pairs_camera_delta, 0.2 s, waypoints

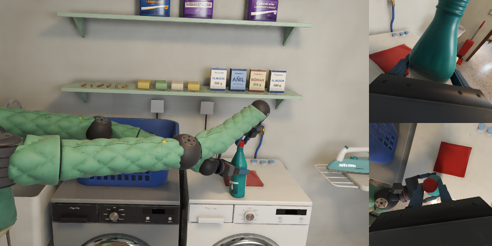R 267 90 1604, -27 70 66, 88 -10 47, 34. L 270 218 1650, 81 13 57, 54 24 -81, 88. Camera 786, 4 -96 -27

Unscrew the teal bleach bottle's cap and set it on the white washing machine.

R: position x=+1 y=-25 z=-7 rotation rx=-0.1 ry=+0.1 rz=+0.2 grip=-34 | L: position x=+0 y=+0 z=+0 rotation rx=+0.5 ry=-0.2 rz=+0.4 grip=-10
